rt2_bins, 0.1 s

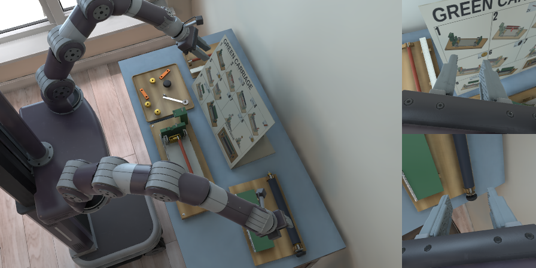R 598 -480 170, 47 -3 -88, 88 -7 47, 56. L 601 207 243, 59 -28 -76, -44 -90 -1, 36. Base. Camera 266 -747 1474, 14 45 -88, 94 -34 -2

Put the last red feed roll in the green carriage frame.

0 128 128 128 128 128 128 103 139 147 130 127 127 142 157 128 128 128
